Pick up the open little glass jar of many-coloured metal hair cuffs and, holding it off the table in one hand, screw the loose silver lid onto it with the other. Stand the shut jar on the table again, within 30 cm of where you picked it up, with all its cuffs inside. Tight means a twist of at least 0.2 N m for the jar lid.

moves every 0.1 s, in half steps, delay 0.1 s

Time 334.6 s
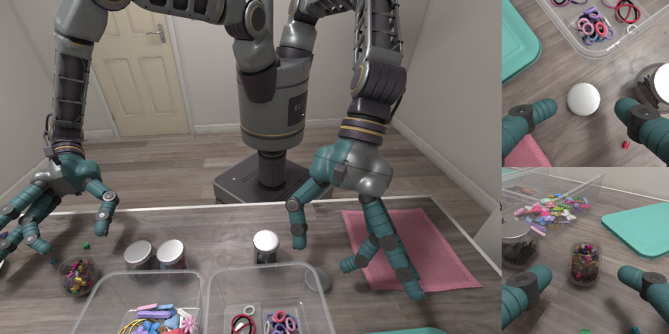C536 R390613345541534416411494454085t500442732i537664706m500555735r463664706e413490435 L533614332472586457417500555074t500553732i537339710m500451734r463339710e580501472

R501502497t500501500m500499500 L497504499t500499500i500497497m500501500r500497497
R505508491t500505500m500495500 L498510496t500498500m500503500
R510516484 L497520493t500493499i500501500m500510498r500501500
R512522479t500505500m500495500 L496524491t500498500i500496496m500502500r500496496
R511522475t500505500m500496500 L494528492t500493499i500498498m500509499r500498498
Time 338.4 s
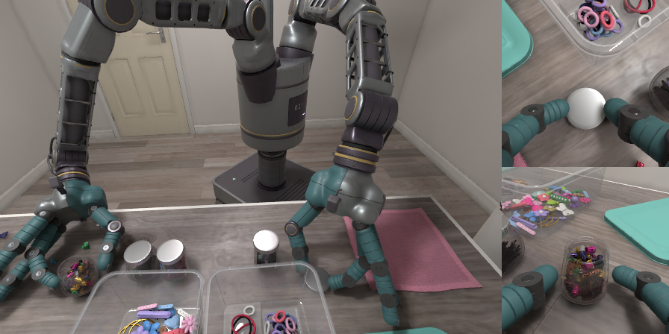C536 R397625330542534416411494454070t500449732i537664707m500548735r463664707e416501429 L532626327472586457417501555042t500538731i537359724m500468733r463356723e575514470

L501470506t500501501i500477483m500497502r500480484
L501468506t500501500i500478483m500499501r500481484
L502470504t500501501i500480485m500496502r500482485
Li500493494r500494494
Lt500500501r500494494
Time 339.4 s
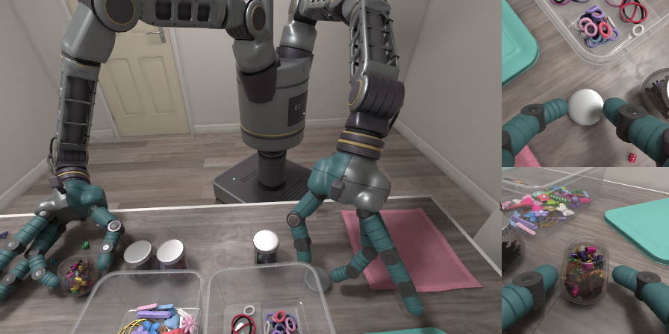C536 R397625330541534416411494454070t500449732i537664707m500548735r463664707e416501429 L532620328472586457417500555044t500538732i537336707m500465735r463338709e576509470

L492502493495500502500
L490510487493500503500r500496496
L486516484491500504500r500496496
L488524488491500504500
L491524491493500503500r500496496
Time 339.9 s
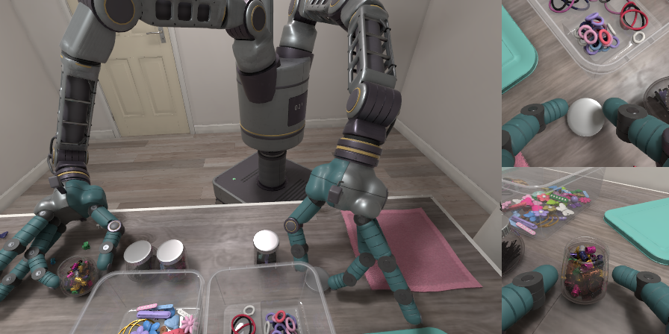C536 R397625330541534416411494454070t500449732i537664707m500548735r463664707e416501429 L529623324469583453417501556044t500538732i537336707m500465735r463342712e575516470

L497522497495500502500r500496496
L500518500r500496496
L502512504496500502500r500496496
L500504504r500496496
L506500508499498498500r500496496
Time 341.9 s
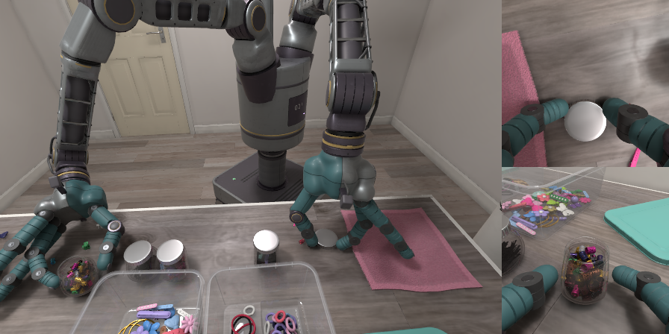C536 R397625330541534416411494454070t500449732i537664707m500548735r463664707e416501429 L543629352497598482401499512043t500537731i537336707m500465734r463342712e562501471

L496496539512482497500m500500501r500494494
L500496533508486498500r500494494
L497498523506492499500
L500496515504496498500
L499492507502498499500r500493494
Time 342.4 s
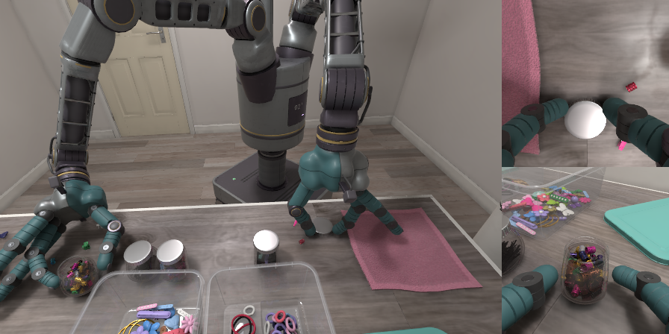C536 R397625330542534416411494454070t500449732i537664707m500548735r463664707e416501429 L542629360500599489400500498043t500537732i537336707m500465735r463344713e560498471

L499486503502498499500r500493494
L500472500503490501500
L499460503505482502500r500495495
L500454504505474502500r500496496
L499458512507468501500r500496496
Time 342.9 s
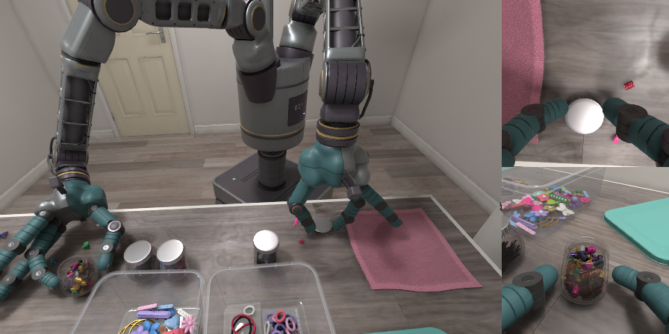C536 R397625330541534416411494454070t500449732i537664707m500548735r463664707e416501429 L542623360500600492401499488044t500537732i537336707m500465735r463339710e558497472

L500462520510466502500r500494495
L500466524510468502500
L501474522507472501500r500496496
L499484516505478502500r500500499
L499492512504488500500
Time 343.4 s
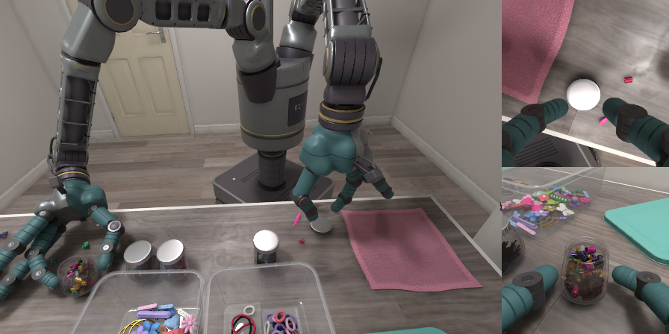C536 R397625330542534416411494454070t500449732i537664707m500548735r463664707e416501429 L542615364500600498409500459044t500537732i537336707m500465735r463335706e557495472

hold
Lr500499500
L500496504
hold
hold
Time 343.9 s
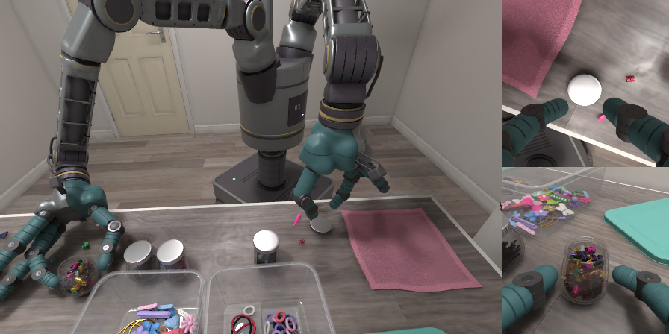C536 R397625330541534416411494454070t500449732i537664707m500548735r463664707e416501429 L542615365500600500410500456044t500537732i537336707m500465735r463335706e557496472

Lt500504501i500502501m500496501r500503502
Lt500521506i500513510m500476505r500513510
Lt500553507i500523517m500452506r500523517
Lt500567502i500527518m500440503r500531518
Lt500563495i500525515m500450499r500523512
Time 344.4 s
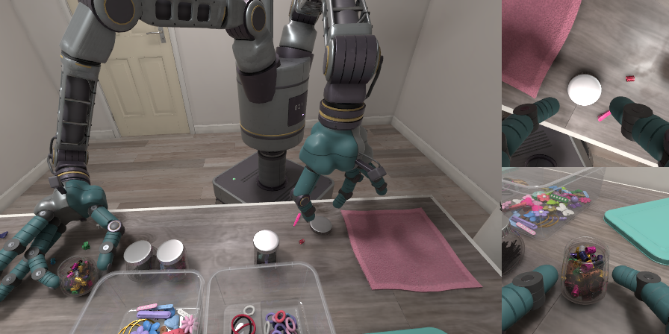C536 R397625330541534416411494454070t500449732i537664707m500548735r463664707e416501429 L542615365500600500410500456105t500567739i537351719m500433741r463358724e557496472

Li500523512m500464494
Li500519508m500478494r500508502
Lt500504498r500508502
Lt500504498
Rt500505500m500495500 Lt500488498i500507501m500503499r500509501
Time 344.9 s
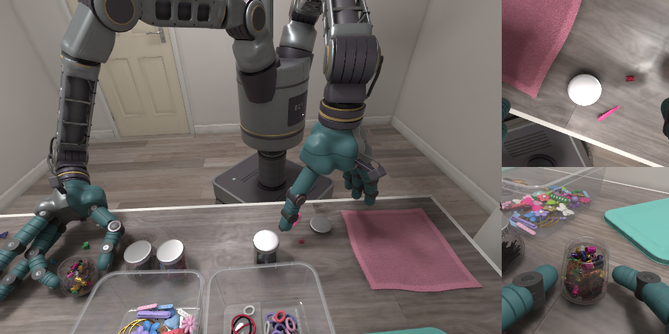C536 R397625330541534416411494454070t500449732i537664707m500548735r463664707e416501429 L542615364500600500410500456201t500615734i537382734m500385735r463381734e557496472

L500496504500498500500t500490498i500511500m500510499r500512500
Rm500495500 L500496504500494500500i500513500m500511499r500512500
Rt500505500m500495500 L500496504500490500500t500494500i500511500m500511500r500511500
Rt500505500m500495500 L502496504498488501500t500495500i500512500m500512500r500512500
Rt500505500m500495500 L502498504498486501500t500495500i500512500m500512500r500512500
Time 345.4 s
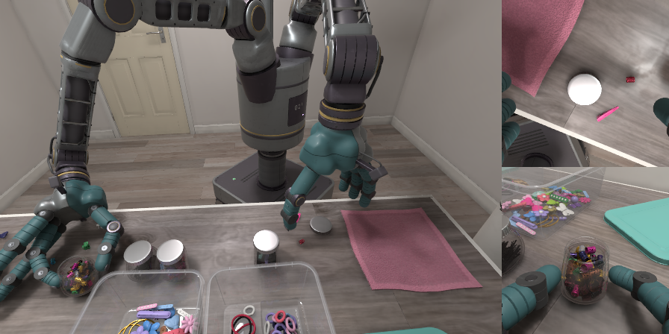C536 R397625330541534416411494454058t500455732i537664707m500541734r463664707e416501429 L542615365500600500413500451177t500603732i537398735m500398735r463398735e556496472

Rt500505500m500495500 L502496505500484500500t500495500i500512500m500512500r500511500
Rt500499500m500495500 L500496504500484500500t500494500i500512500m500512500r500512500
Rt500508498i500498502m500488497r500498502 L500496504500484500500t500493500i500512500m500512500r500512500
Rt500517495i500494505m500473491r500493506 L502496504500484500500t500492500i500512500m500512500r500512500
Rt500528491i500489510m500462485r500488510 L502496504500484500500t500491499i500512500m500512500r500512500
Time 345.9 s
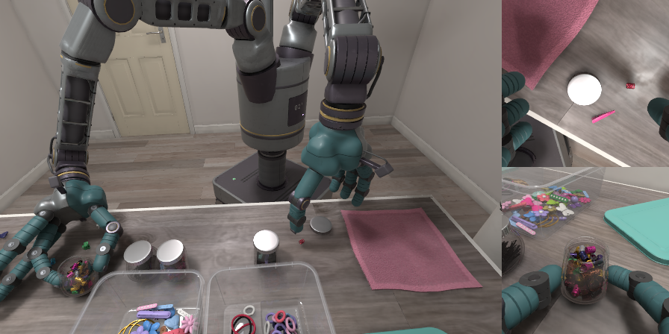C536 R397625330541534416411494454051t500458732i537663707m500537735r463664707e416501429 L542615365500600500421500438150t500595732i537417735m500417734r463416735e556496472

Rt500526491i500489509r500488509 L500496504500484500500t500491499i500512500m500512500r500512500
R501492502t500527491i500490508m500461485r500490508 L501498506499484498500t500490499i500512500m500512500r500512500
R499486503i500490507r500490507 L502498505499484498500t500490500i500512500m500512500r500512500
R499476503i500489507r500489507 L502496504500484500500t500489500i500512500m500512500r500512500
R502462504i500490507r500489507 L500494504500484500500t500488500i500512500m500512500r500512500
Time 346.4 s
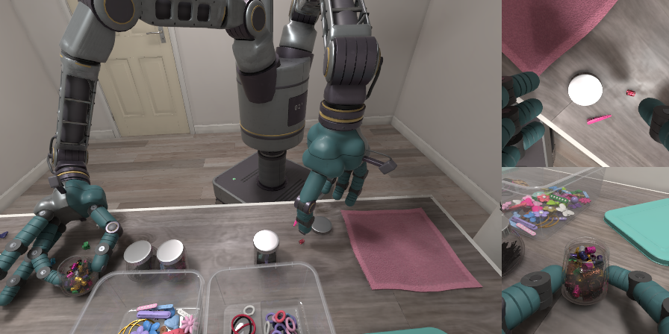C536 R397624330541534416411494454048t500460731i537647720m500536734r463647721e416499430 L542615365500600500432500427119t500582732i537434734m500434734r463434735e555496472

R502450505i500489507r500489506 L501496506500484500500t500488500i500512500m500512500r500512500
R501440506i500490505r500490506 L501496506498486501500t500489500i500512500m500512500r500512500
R502438508i500496502r500492504 L502496504498486501500t500488500i500510500m500510500r500510500
R504436509i500497501r500493503 L502496504500486500500t500488500i500505500m500505500r500505500
R505440511i500494502 L500498504500488500500t500488500i500504500m500503500r500504500
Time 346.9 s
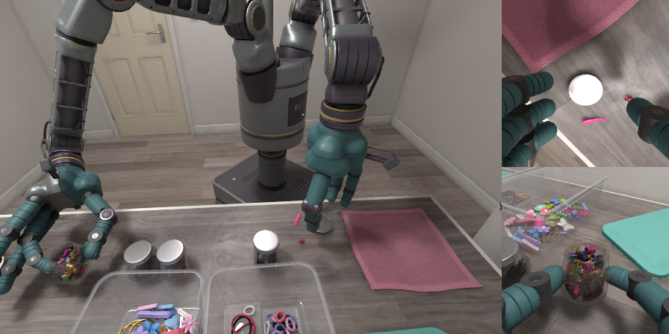C536 R397611332541534415411494455048t500460731i537634728m500536734r463632729e419486431 L543615365500600500444500417086t500566732i537451735m500451735r463451735e555496472

R506446513i500494503r500495502 L499498503499490498500t500488500i500502500r500502500
R505456511i500494503r500496502 L500496504499492498500t500499500i500501500m500501500r500501500
R504470509i500495502 Lt500498500i500502500m500503500r500502500
R502482505 L500496504498498501500t500498500i500501500m500501500r500501500
Lt500495500
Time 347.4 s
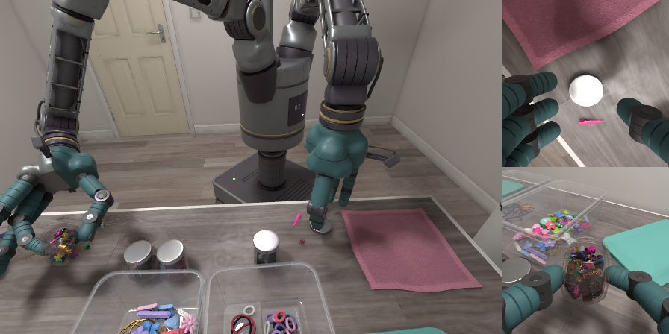C536 R399600334541535416411494454048t500460731i537625732m500536734r463625732e421477433 L543616365500600500450500413074t500556732i537453735m500453735r463453735e554495472

Lt500495500
Lt500495500i500499500
Lt500498500i500501500m500501500r500501500
R502494504 Li500499500m500499500r500499500
Lt500499500
R502494504 Lm500499500r500499500
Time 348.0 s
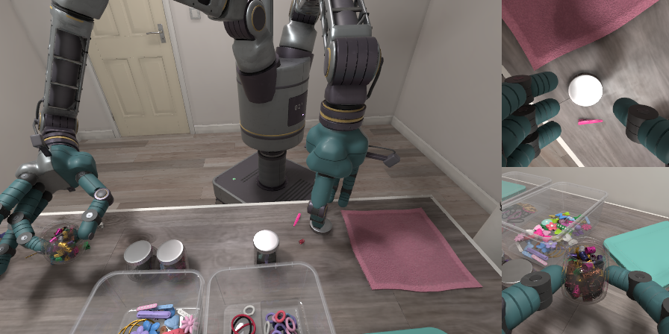C536 R399600334541534416411494454048t500460731i537624732m500536734r463625732e421478434 L543615365500600500450500413069t500551732i537453735m500453735r463453735e554495472

R502494504
Lt500499500
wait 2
R507494510500498500500 L500502504
R515492519 L500510504
R531488534500494500500 L500520504
R545486545500490500500 L502524504
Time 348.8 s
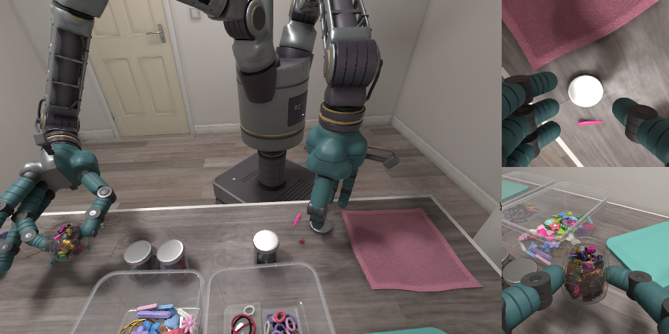C536 R401600337542534416412494453048t500460731i537624732m500536734r463625732e421475434 L542618365500600500450500413068t500550732i537453735m500453735r463453735e554497472

R558486555500488500500 L502526505e504538489
R567486560499488498500 L500526504
R573486559499486498500 L500524504
R575488558499484498500 L500518504
R575490554499484498500 L500516504
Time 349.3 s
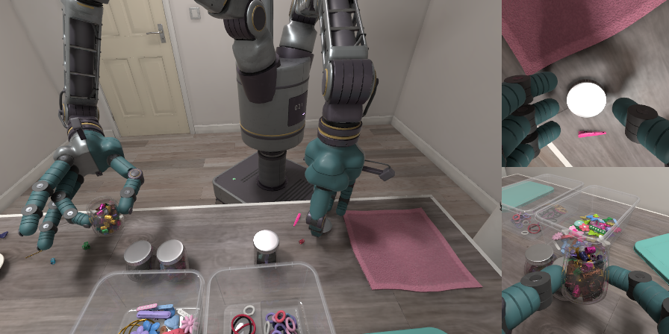C536 R419597351549534420416493445048t500460731i537624732m500536734r463625732e425467436 L543625365500600500450500413068t500550732i537453735m500453735r463453735e555502471

R579492552501482497500 L500514504
R581492547501482497500 L499510503
R582494546502484499500 L501504502
R585496542502484499500 L502502504
R588496539501484497500
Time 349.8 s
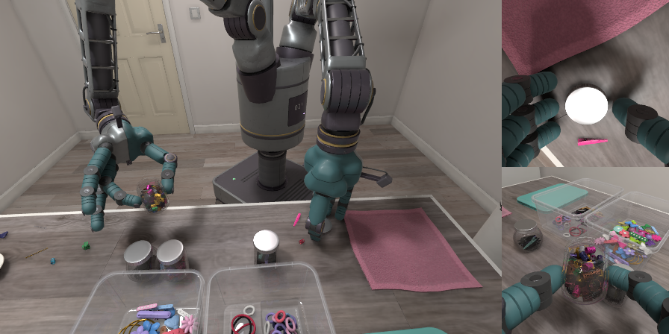C536 R440596364558534426423493436048t500460731i537624732m500536734r463625732e429461437 L543629365500600500450500413068t500550732i537453734m500453734r463453735e555504470

R586498535501484497500
R587498533499484498500 L499502503t500497500i500503500m500502500r500503500
R591498531500484500500 Lt500492500i500508500m500508500r500508500
R592498528502484499500 Lt500497500i500500501m500500501r500500501
R592496524502484499500 Lt500497499i500501500m500501500r500502500
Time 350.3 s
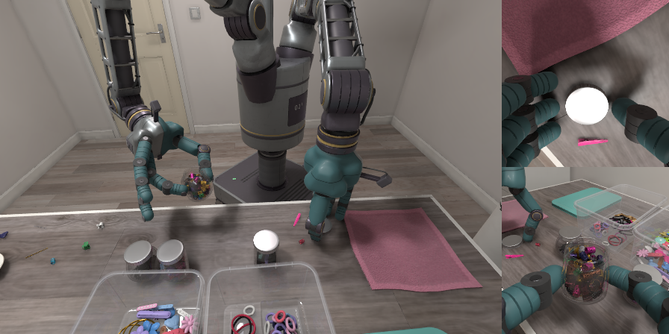C536 R465596373567534434432493427048t500460731i537624732m500536734r463625732e434458435 L543629365500600500450500413061t500547732i537457734m500457734r463457734e555505470

R591498522502484499500 Lt500494499i500503500m500503500r500503500
R591498520499484498500 Lt500492498i500504499m500504499r500505499
R590500518499486498500 Lt500493499
R581500514502488499500 L499502503t500495499i500504499m500504499r500504499
R569498512502488499500 Lm500505500r500503500
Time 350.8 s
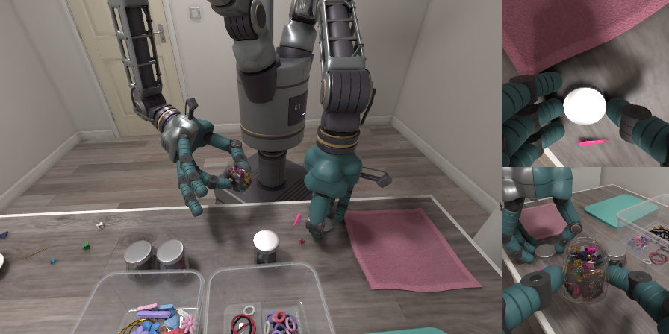C536 R490597378574534442441493420048t500460731i537624732m500536734r463625732e441457432 L543629365500600501450501413053t500540731i537460734m500459734r463460734e555505470

R553496511500490500500 Lt500496500i500502500
R541496508500494500500 Lr500502500
R528496505500496500500 Li500502500
R517496503 Lt500496499m500506499r500502500
R508496503500498500500 Li500502500
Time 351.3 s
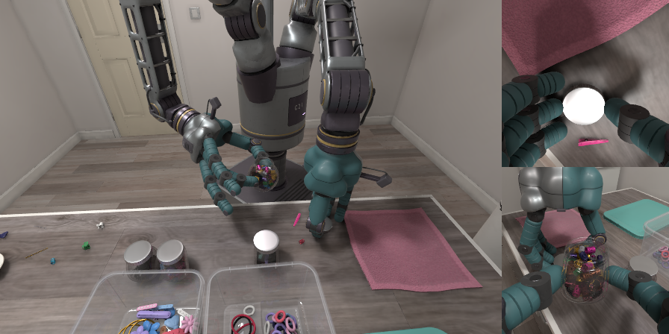C536 R502597380578534447446493416048t500460731i537624732m500536734r463625732e444456430 L543629365500600500450501413052t500539731i537463733m500459734r463463734e555505470

Lr500502500
Lt500498500m500506500r500500501
Lt500499500i500499501m500505500
Lr500499500
Lt500497500i500500501m500506500r500500499
R499496503
R496496502
hold
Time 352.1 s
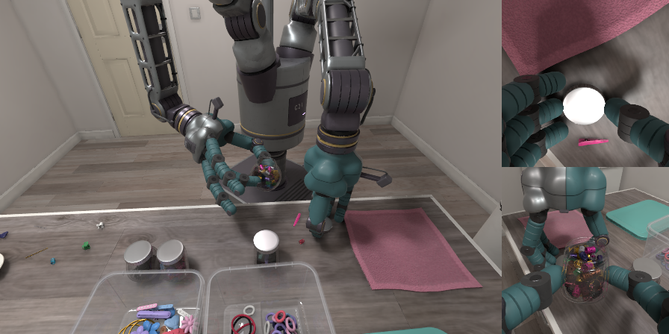C536 R502597380578534448446494416048t500460731i537624732m500536734r463625732e444456430 L543629365500600500450501413052t500539732i537464735m500459735r463464733e555505470

hold
hold
L499498503
L499494503
L499488503i500501500m500507499r500501501
L502480504
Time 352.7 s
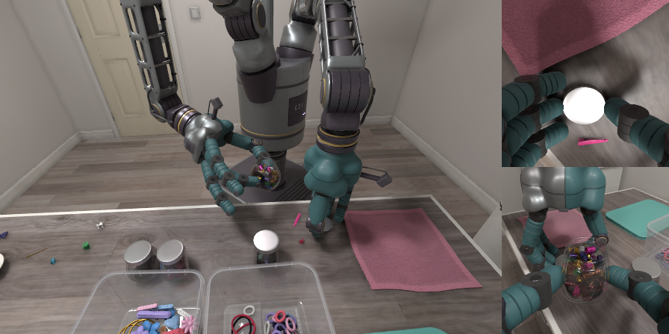C536 R502597380578534448446494416048t500460731i537624732m500536734r463625732e444456430 L542628365500600500450500413051t500539732i537464735m500459735r463464733e555503471

L502474504
L500472504t500496499i500502499m500504499r500502500
L500472504t500501500i500500501m500500501r500500501
L500466504i500499500m500499500r500499500
L498448505502502499500i500499500r500499500
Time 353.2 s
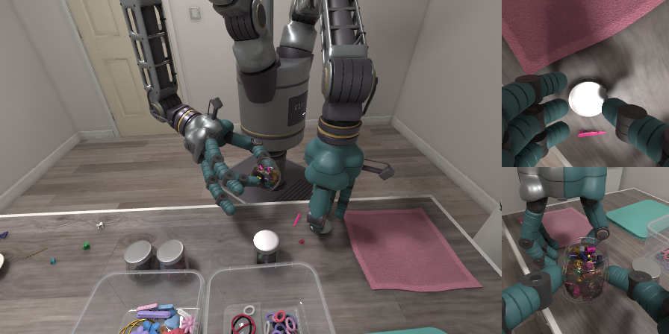C536 R502597380578534448446494416048t500460731i537624732m500536734r463625732e444456430 L543622365500600499450500413043t500536731i537465735m500465735r463465735e555498472

L495428504502504499500
L492416506500504500500
L489414509
L484416509500504500500
Rt500525492m500460484 L479416512
